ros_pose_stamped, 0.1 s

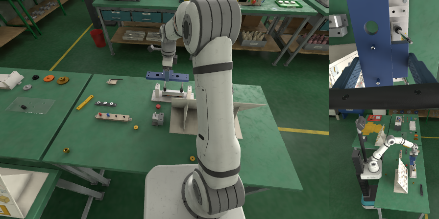R 634 108 236, 0 0 -100, 99 -13 0, 75. Base. Head -2 53. Camera -2 148 764, 60 -2 -80, -4 -100 0
pose: {position: {x: 0.6339, y: 0.1076, z: 0.2359}, orientation: {x: -0.753, y: -0.659, z: -0.002, w: 0.000}}
gripper: {position: 0.0748}
base: {forward: 0.0000, left: 0.0000, turn_left: 0.000}
head: {pan: -0.035, tilt: 0.932}

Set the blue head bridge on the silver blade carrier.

pose: {position: {x: 0.6701, y: 0.0773, z: 0.2355}, orientation: {x: -0.753, y: -0.658, z: -0.003, w: -0.001}}
gripper: {position: 0.0648}
base: {forward: 0.0002, left: 0.0000, turn_left: 0.000}
head: {pan: -0.034, tilt: 0.932}
